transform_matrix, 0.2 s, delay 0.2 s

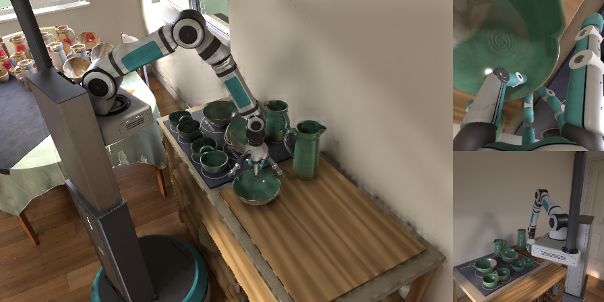R 441 -359 892, 0 0 -100, 73 69 0, 21, tips 0 -19 144, 108 -35 133, 11 15 145, -11 15 145, -108 -35 133. Base. Camera -390 -1170 1900, 51 61 -61, 73 -68 -6
matrix: -0.688 0.726 0.000 0.441 0.726 0.688 -0.003 -0.359 -0.002 -0.003 -1.000 0.892; gripper: 0.021; thumb: 0.000 -0.019 0.144; index: 0.108 -0.035 0.133; middle: 0.011 0.015 0.145; ring: -0.011 0.015 0.145; little: -0.108 -0.035 0.133
base: 0.000 0.000 0.000

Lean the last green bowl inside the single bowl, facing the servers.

gripper: 0.019; thumb: 0.000 -0.017 0.147; index: 0.112 -0.037 0.130; middle: 0.010 0.014 0.146; ring: -0.010 0.014 0.146; little: -0.112 -0.036 0.130
